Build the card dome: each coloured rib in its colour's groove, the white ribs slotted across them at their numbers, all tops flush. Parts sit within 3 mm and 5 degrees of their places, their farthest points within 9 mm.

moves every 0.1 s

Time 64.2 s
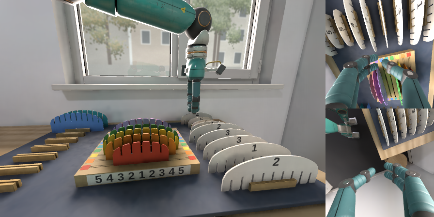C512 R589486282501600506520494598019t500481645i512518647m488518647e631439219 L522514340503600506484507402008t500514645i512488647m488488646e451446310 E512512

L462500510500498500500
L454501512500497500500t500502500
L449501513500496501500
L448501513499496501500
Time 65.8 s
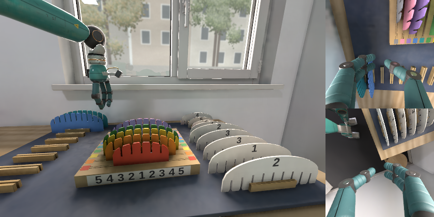C512 R589486282501600506520494598019t500481645i512518647m488518647e631439219 L436515362500600507504507400020t500519645i512482647m488482647e395446296 E512512

L447502513500496501500
L449500513500496501500
L451502513500497501500
L455506512500498501500
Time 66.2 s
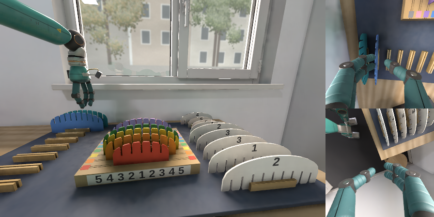C512 R589486282501600506520494598019t500481645i512518647m488518647e631439219 L413516367499600506509506401020t500519645i512482647m488482647e391449294 E512512

L468512509
L485516505
L495512502
hold
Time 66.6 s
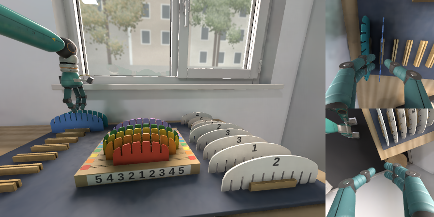C512 R589486282501600506520494598019t500481645i512518647m488518647e631439219 L404521370499600506510506401020t500519645i512482647m488482647e390452294 E512512

hold
L500499500500499500500
L500500500
hold
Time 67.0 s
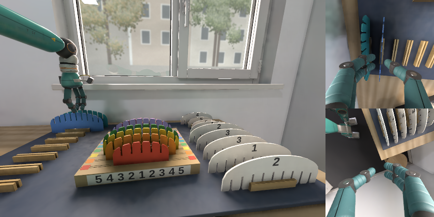C512 R589486282501600506520494598019t500481645i512518647m488518647e631439219 L404521370498600506511506401020t500519645i512482647m488482647e390452294 E512512

L500501500t500496500i500504500m500504500
L500506499t500495500i500505500m500505500
L499511498500501499500t500495500i500505500m500505500
L499512499t500495500i500505500m500505500
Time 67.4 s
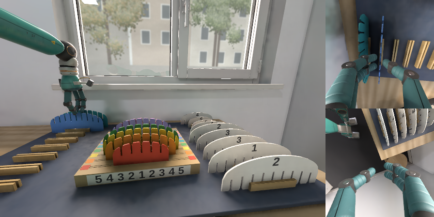C512 R589486282501600506520494598019t500481645i512518647m488518647e631439219 L404524369499600506510506401010t500514645i512486647m488487647e390453294 E512512

L500509500t500495500i500505500m500505500
L501506500t500495500i500505500m500505500
L500504500t500495500i500506500m500505500
Lt500495500i500506500m500505500
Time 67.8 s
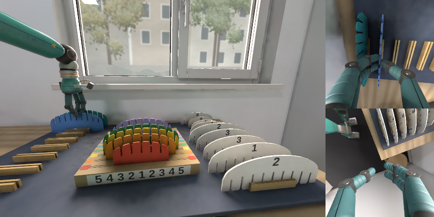C512 R589486282501600506520494598019t500481645i512518647m488518647e631439219 L404526369499600506510506401000t500509646i512492647m488492647e390454294 E512512

Lt500499499i500501499m500501499
Lt500496498i500503498m500503498
Lt500493496i500505497m500505497
Lt500492496i500506497m500506497
Li500506497
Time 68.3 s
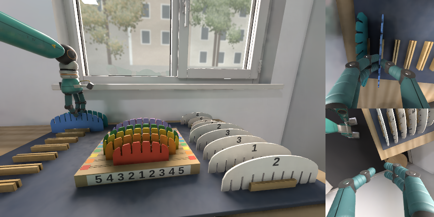C512 R589486282501600506520494598019t500481645i512518647m488518647e631439219 L404526369499600506510506401000t500508645i512492646m488492646e390454294 E512512

L500494500m500506498
L500485500
L500471500e500486497
L500458500
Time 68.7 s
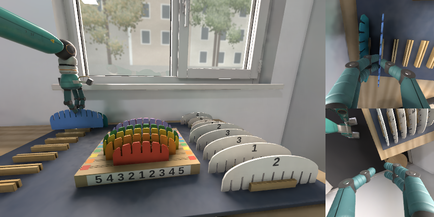C512 R589486282501600506520494598019t500481645i512518647m488518647e631439219 L404520369499600506510506401000t500508645i512493646m488492646e390452293 E512512

L504450499
L511451495
L523457491500499500500
L537471485
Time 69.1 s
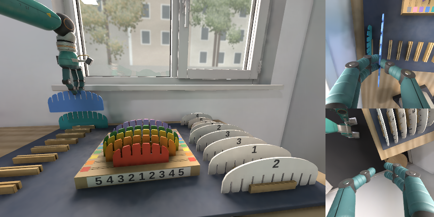C512 R589487282501600506520494598019t500481645i512518647m488518647e631439218 L409500367500600506510506401000t500508645i512493646m488492646e390445291 E512512

L546486480
L550495479e504491499
L550500479e507492502
L550501478e509495505
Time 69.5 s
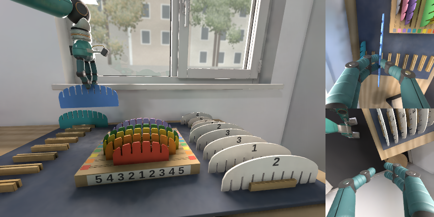C512 R589486282501600506520494598019t500481645i512518647m488518647e631439219 L430496359499600506511506401000t500508645i512493646m488492646e392440291 E512512

L550500478500499499500e511495507
L550501478e515494509
L551501478
L550502478499499500500
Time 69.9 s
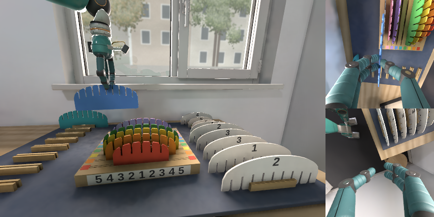C512 R589486282501600506520494598019t500481645i512518647m488518647e631439219 L452496349499600507512507401000t500508645i512493646m488492646e398437295 E512512

L550500479
L551501479
L548506480e527496512
L545514480500499500500e528498512
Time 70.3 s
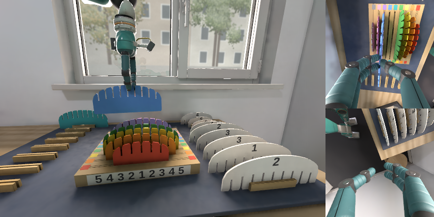C512 R589486282501600506520494598019t500481645i512518647m488518647e631439219 L473497340499600506513506401000t500508645i512493646m488492646e409436301 E512512

L535527484e523507512
L518541492e512515510
L505544498e505518508
L501532500e501514505
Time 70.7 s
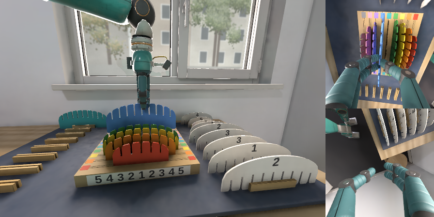C512 R589486282501600506520494598019t500481645i512518647m488518647e631439219 L483512336498600506514506401000t500508645i512493646m488492646e416441305 E512512

L500522499e500510503
Le499502500
hold
hold
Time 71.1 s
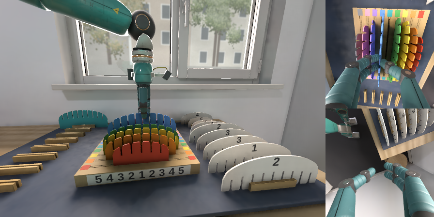C512 R589486282501600506520494598019t500481645i512518647m488518647e631439219 L483518336499600506513506401000t500508645i512493646m488492646e417443306 E512512

hold
hold
L500500501
L500501502501500502500
L501503502502499504500
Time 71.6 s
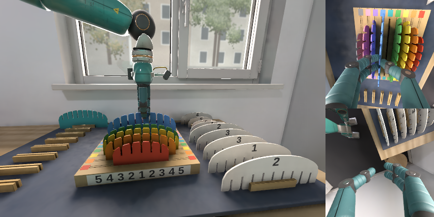C512 R589486282501600506520494598019t500481645i512518647m488518647e631439219 L483518336498600507513507401000t500508645i512493646m488492646e417443306 E512512

L501504502501499504500i500505498m500507497
L501505501
L501505500
L501505500
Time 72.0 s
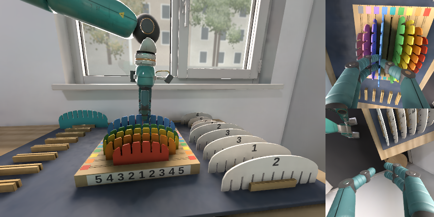C512 R589486282501600506520494598019t500481645i512518647m488518647e631439219 L484520337494600507514508401000t500508645i512492646m488493646e420444307 E512512

L501504500
L500504500501500499500
L499504500501500498500
L498505500500500498500
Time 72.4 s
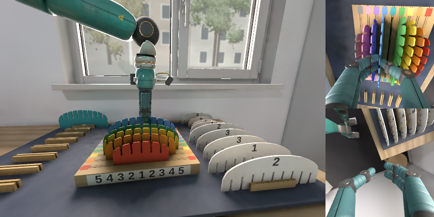C512 R589486282501600506520494598019t500481645i512518647m488518647e631439219 L484521337496600508514509401000t500508645i512492646m488493646e419444307 E512512

L498504500
L499502500
hold
hold
Lt500496498i500503499m500504498
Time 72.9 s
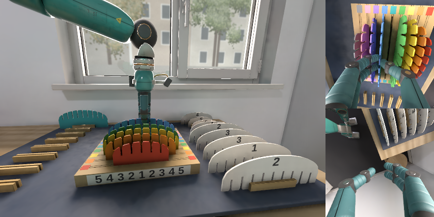C512 R589486282501600506520494598019t500481645i512518647m488518647e631439219 L483523337497600508514509401000t500508645i512492646m488493646e418445307 E512512

L500499500t500499500i500501500m500501500
L500496500t500501500i500499500m500499500
L500492500t500503500i500497500m500497500
L497486502t500504500i500496500m500496500
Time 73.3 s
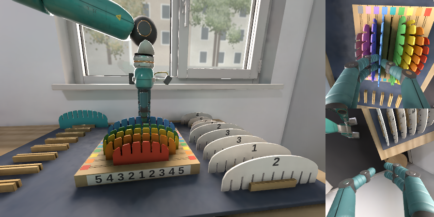C512 R589486282501600506520494598019t500481645i512518647m488518647e631439219 L483520337497600508514508401003t500511645i512491646m488491646e418444307 E512512

L490481505t500507500i500493500m500492500
L476484513t500507500i500492500m500492500
L464490519500501499500t500506500
L456497523e472500488
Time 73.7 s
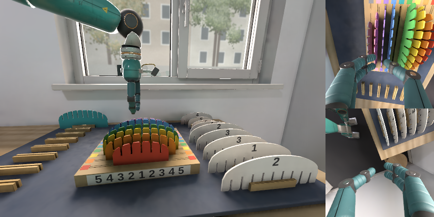C512 R589486282501600506520494598019t500481645i512518647m488518647e631439219 L474514342497600508514508401017t500517645i512484646m488483646e410443304 E512512

L454500524
L455500524499500500500
L455500524499501500500
L455501524
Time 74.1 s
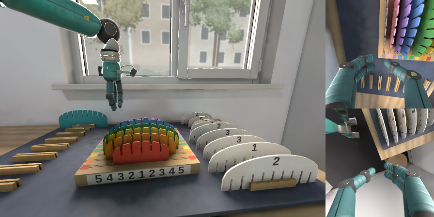C512 R589486282501600506520494598019t500481645i512518647m488518647e631439219 L454514352498600507513507401020t500519645i512482646m488482646e401444299 E512512

L454501524
L455501524500500500500e489502493
L454501524500501499500
L455500524
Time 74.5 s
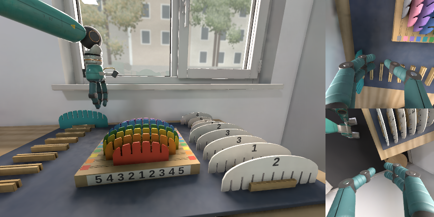C512 R589486282501600506520494598019t500481645i512518647m488518647e631439219 L431515363499600506512507401020t500519645i512482646m488482646e395446296 E512512

L455501524
L455500524
L455501525500501500500
L458504525
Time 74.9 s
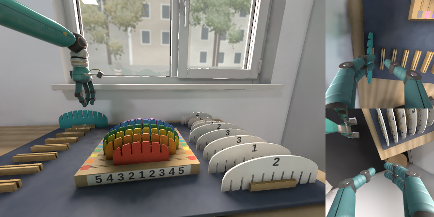C512 R589486282501600506520494598019t500481645i512518647m488518647e631439219 L412515374500600506511506401020t500519645i512482646m488482646e395450297 E512512

L463507524
L475511521
L487513515
L496509508
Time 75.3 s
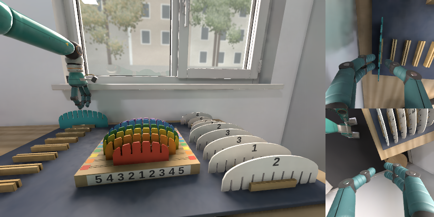C512 R589486282501600506520494598019t500481645i512518647m488518647e631439219 L403520381500600506511506401020t500519645i512482646m488482646e403457303 E512512

L499503503
hold
hold
L500506500t500496500i500505500m500505500
L500512500
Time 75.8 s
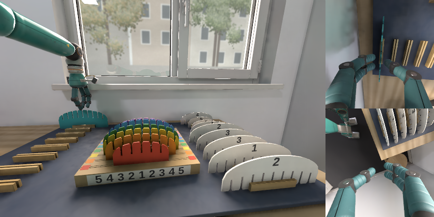C512 R589486282501600506520494598019t500481645i512518647m488518647e631439219 L402521381500600506511506401018t500518645i512483646m488483646e403458304 E512512

L500513500t500496500
L500510500t500496500i500505500m500505500
L500507500t500496500i500505500m500505500
L500504500t500496500i500505500m500505500
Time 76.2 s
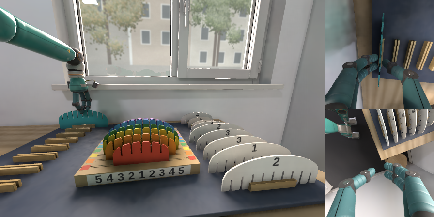C512 R589486282501600506520494598019t500481645i512518647m488518647e631439219 L402526381500600506511506401007t500513645i512489647m488489647e403460304 E512512

Lt500496500i500505500m500505500
Lt500496500i500505500m500505500
Lt500496500i500505500m500504500
Lt500498499i500501499m500502499
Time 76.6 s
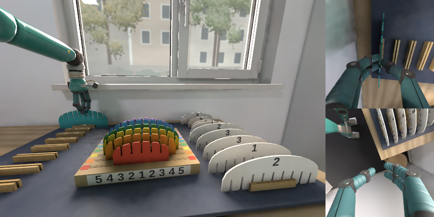C512 R589486282501600506520494598019t500481645i512518647m488518647e631439219 L402526381500600506511506401000t500510646i512493647m488493647e403460304 E512512

L500498500t500495498i500503498m500503498
L500490500t500492496i500505497m500506497
L500480500i500506497m500506497
L500472498t500492496i500507497m500507497
